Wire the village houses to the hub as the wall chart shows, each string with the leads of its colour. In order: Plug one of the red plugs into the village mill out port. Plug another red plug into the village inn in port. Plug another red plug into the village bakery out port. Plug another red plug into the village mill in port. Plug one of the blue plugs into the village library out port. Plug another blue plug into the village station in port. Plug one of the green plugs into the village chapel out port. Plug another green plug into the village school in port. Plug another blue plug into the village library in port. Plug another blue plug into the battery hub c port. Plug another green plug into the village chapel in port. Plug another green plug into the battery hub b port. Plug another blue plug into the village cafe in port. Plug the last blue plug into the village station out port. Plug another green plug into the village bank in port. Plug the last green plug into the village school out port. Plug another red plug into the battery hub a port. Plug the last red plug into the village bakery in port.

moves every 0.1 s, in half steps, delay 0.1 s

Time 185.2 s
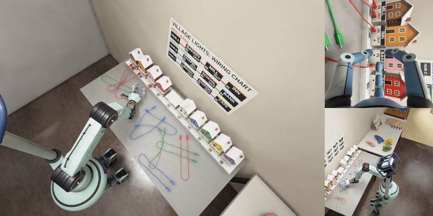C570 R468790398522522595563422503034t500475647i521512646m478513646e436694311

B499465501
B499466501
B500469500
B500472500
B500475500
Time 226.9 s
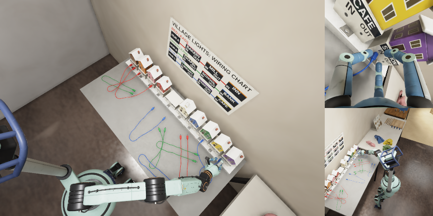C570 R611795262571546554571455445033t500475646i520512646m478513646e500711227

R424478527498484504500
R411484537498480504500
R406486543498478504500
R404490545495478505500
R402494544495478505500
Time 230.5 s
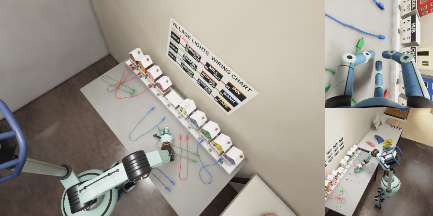C570 R519802318501560580587460529019t500481645i514508644m485509644e481686253

R500542502t500502499i498499499m502499499
R500524502t500501501i500500501m501499501
R500514502t500502499i497499499m502499499
R500510502t500503499i494497498m505497498
Rt500505498i490494495m509494496
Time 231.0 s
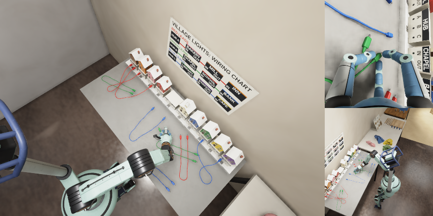C570 R519810319501560580587460528019t500483645i516509646m485510645e484693255

R502508500
Rm506495497
Rt500502500i498499499
R502500500t500502500m505494497
R502492500
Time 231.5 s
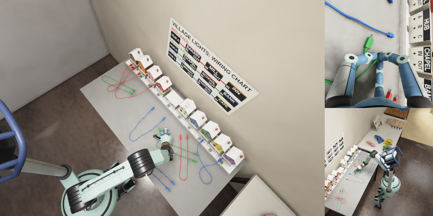C570 R519811319501560580587460528007t500487643i506504641m489509644e485694255

R502482500t500503499i499499500m506494497
R500472500t500503499i500500501m504495498
R500468500t500500501i503502503m500497500
R500468500t500501500i502501502m501496499
R500474500t500500501i504502502m499498500
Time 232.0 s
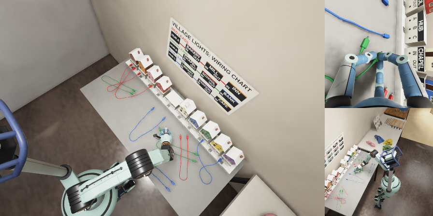C570 R519806319502560580587460528008t500485645i507504642m489509645e482689254

R500482500t500502499i501501501m501498499
hold
R500498500t500503499m502498499
hold
hold
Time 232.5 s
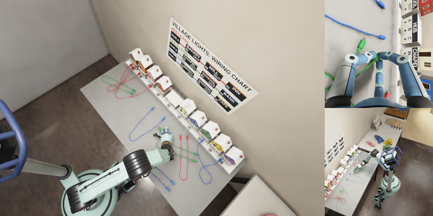C570 R519802319502560580587460528011t500485645i509505644m488509645e481686254

R498488498504502502500t500503499i498499499m504497498
R499474496507506507500t500506497i494496497m508494496
R499456492509510511500t500508496i492495495m510493494
R498440488512514514500t500508496m509492495
R496422483518516518500t500509496i494497497m510491494
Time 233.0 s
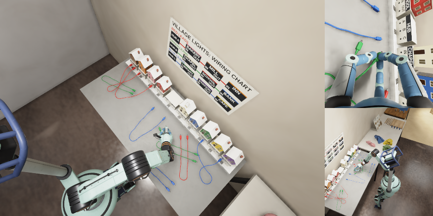C570 R519796318502557582590463523007t500486645i506503643m490509645e479683252

R494408483522518521500t500511495i493496496m513489492
R494402483522516521500t500513493i491495494m516488489
R494398481522516519500t500515492i488494492m518486487
R494398481522514517500t500517490i486493490m520485484
R494396481522514515500t500519489i484492488m522483482
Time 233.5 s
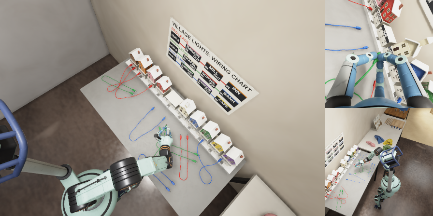C570 R518771313508542590598478502004t500487645i504502642m491509645e470669244

R496398483523512513500
R494396483521510513500i485492489m522482482
R494396481521508509500
R494398481519508506500
R496396481520506504500
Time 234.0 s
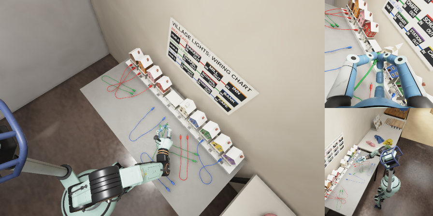C570 R517742308514525596599491488003t500488645i503502642m491509645e456656236

R494396483518506502500
R494396483518506500500
R494398483516504500500t500516491i489495492m519483484
R496398483516502498500t500513493i492497495m516484487
R496394481515502494500t500512494i493498496m515485488
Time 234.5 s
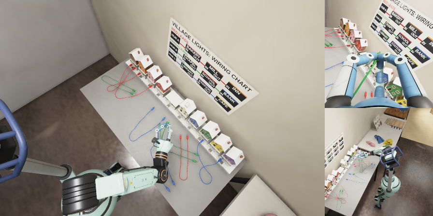C570 R516713304519510598598496481003t500488645i503502642m491509645e440648231

R494396483513502492500t499513493i492497495m516484487
R494396483513502492500t499512493i493498496m515484488
R494398483513502492500
R496396481511502489500
R494394481510502487500
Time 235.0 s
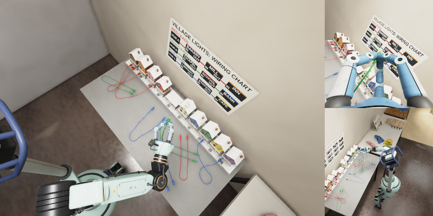C570 R515684299522497598597492478004t500487645i504502642m491509645e425644227

R494394483510502485500
R494396483510502483500
R496398483508504483500t499514492i492498496m516483486
R496396483506504483500t499513493i494499497m515483487
R494396481506502481500t499514492i493498496m516483486
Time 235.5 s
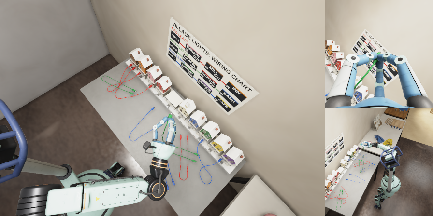C570 R513655294523486596595480475004t500487645i504502642m491509645e414642225

R494394481505502478500t499513493i494499497m515483487
R496396483505504478500t499514492i493499496m516483486
R493402489504502480500t499516491i490497494m519481483
R491410495504500480500t499518490i488496493m521480481
R487430510504496484500t499519489i487495492m522479480
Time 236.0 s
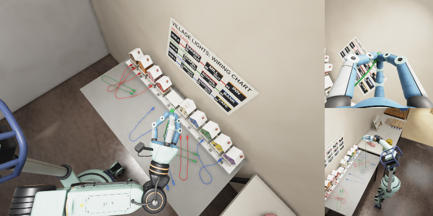C570 R512627289521479595589464472004t500488645i503502642m490509645e411642225

R483452522503494490500t499517490i490497494m520480482
R488476519t499518489i489496493m521480480
R493492507502498498500t499513493i496500498m516482486
Rt499513493
R502500498500500500500t499513493
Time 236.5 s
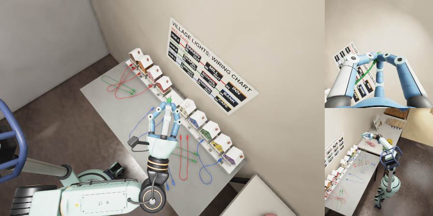C570 R509615293516475596587457474003t500488645i503502642m490509645e412642225

Rt499513493i496500498
hold
hold
hold
hold
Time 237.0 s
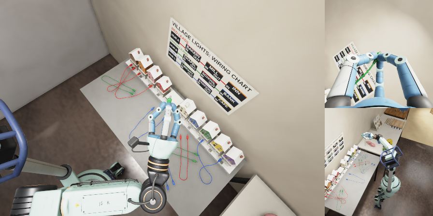C570 R509615292516475596587457474004t500487645i504503642m491509645e412642225

Rt499514492i497501499m516482485
hold
hold
hold
hold
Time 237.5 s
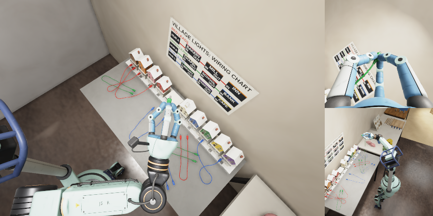C570 R509615292516475596587457474004t500488645i504503642m491509645e412642225

hold
hold
hold
Rt499514492i498501500m517481484
hold
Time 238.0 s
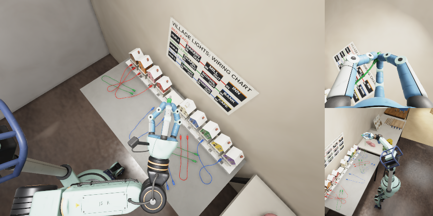C570 R509615292516475596587457474004t500488645i504503642m491509645e412642225

hold
hold
hold
Rt499514492
R498502504t499514492
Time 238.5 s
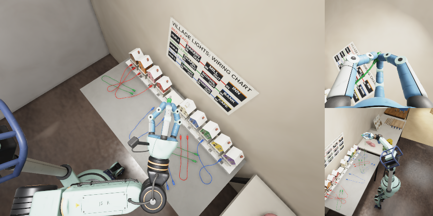C570 R509615292516475596587457474004t500488645i504503643m491509645e412642225

R490504513500498502500t499514492
R483506526500494502500t499514492
R473510543501492504500t499514492i498501500
R463516556501488506500t499514492m517480484
R453518569499486506500t499515491m517480483
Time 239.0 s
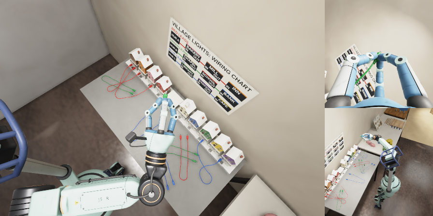C570 R505616298513475596588459477004t500488645i504503643m491509645e411642225

R446520578500482504500t499517490i495498497m520479481
R444522582500480504500t499519488i492497495m522478478
R445522584500480504500t499520487i491496494m523477476
R445522586500480502500t499520487
R445522586498480500500t499519488m521478479
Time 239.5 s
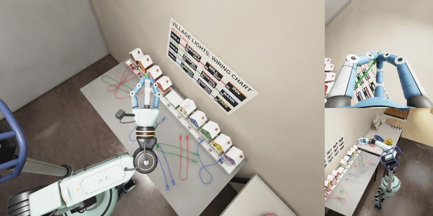C570 R490622320499475597593463492004t500488644i504503643m491509645e411642223

R445522586498478500500t498519489i492496495
R445520584498478500500t498519489
R445522584500480498500t498519489
R445522586500480496500t498519488
R445522586501480494500t498519488
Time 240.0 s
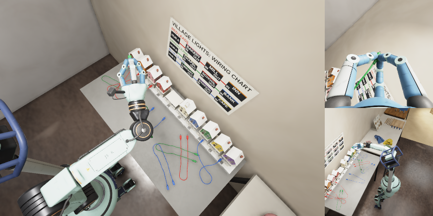C570 R474628343481476595592463509004t500488644i504503643m491509645e419643227

R447522586501482492500t498519488m522478478
R445524584503482492500t498519488i493496496
R448528576503484494500t498519488
R455536557501488494500t498519488
R465536536499492496500t498519488
